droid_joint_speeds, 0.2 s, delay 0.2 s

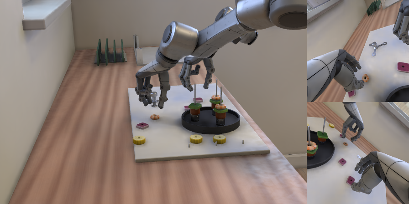R joints 83 80 -92 135 47 -60 84, 581 -244 67, 0 0 -100, 100 10 0, 38, tips 14 24 134, 26 77 135, 7 78 136, -11 44 71. L joints 105 27 -107 82 88 -30 40, 739 -104 67, 0 0 -100, -70 71 0, 36, tips 14 -25 134, 26 -77 135, 7 -76 135, -11 -43 72. Torso joints 625. Base. Camera 824 1085 473, -7 -94 -32, -100 8 -3

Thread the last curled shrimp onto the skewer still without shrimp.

[0.00, 0.00, 0.00, 0.00, 0.00, 0.00, 0.00, 0.64, 0.000, 0.000, 0.000, 0.000, 0.000, 0.000, 0.000, 0.000, 0.000, 0.000, 0.000, 0.000, -0.10, -0.07, -0.07, -0.02, -0.23, 0.07, 0.22, 0.66, 0.000, 0.000, 0.000, 0.000, 0.000, 0.000, 0.000, 0.000, 0.000, 0.000, 0.000, 0.000, 0.000, 0.000, 0.000, 0.00]
